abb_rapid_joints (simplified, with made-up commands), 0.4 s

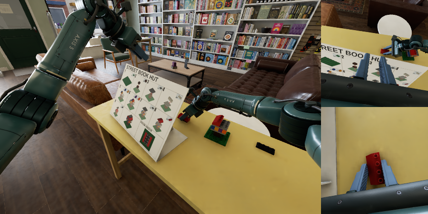R joints 88 20 -107 49 -65 45 -28, 688 -111 17, 36 40 -84, 75 -66 0, 31. L joints 87 16 -36 67 -114 91 -7, 640 84 341, 50 -50 -71, -72 -70 -1, 22. Torso joints 265. Base. Camera 118 2 453, 84 2 -55, 3 -100 0
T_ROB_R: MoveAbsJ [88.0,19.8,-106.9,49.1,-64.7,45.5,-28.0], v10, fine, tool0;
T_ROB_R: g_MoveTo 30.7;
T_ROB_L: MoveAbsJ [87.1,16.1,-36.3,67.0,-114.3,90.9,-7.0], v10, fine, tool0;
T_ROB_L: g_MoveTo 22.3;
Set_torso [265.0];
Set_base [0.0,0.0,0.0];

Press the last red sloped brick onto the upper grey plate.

T_ROB_R: MoveAbsJ [93.5,25.7,-106.3,59.8,-65.4,47.1,-25.8], v150, fine, tool0;
T_ROB_R: g_MoveTo 0.0;
T_ROB_L: MoveAbsJ [87.1,16.1,-36.3,67.0,-114.3,90.9,-6.9], v10, fine, tool0;
Set_base [-0.1,-0.1,0.0];
